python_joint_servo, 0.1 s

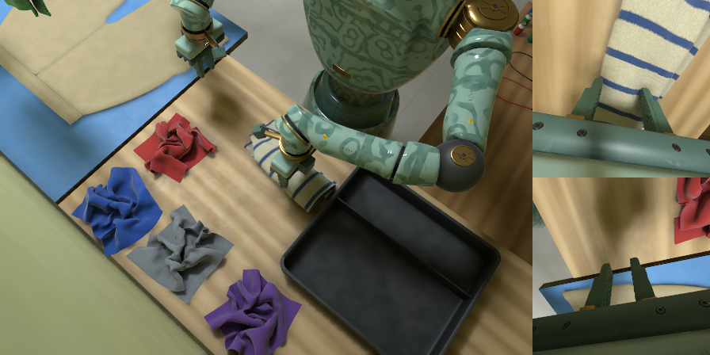R joints 100 58 -85 125 126 -112 14, 435 -237 102, 0 0 -100, 100 0 0, 25. L joints 100 28 -96 102 116 -101 16, 495 94 39, 0 2 -100, -100 1 0, 50. Torso joints 214. Base. Camera 856 304 933, -32 -26 -91, -65 76 1
right.servo_j([1.741, 1.015, -1.487, 2.187, 2.193, -1.961, 0.237])
right.gripper.move(0.025)
left.servo_j([1.738, 0.480, -1.676, 1.787, 2.018, -1.763, 0.286])
left.gripper.move(0.050)
torso.move(0.214)
base.move(0.000, 0.000, 0.000)

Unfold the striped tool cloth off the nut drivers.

left.servo_j([1.772, 0.483, -1.672, 1.798, 2.058, -1.780, 0.298])
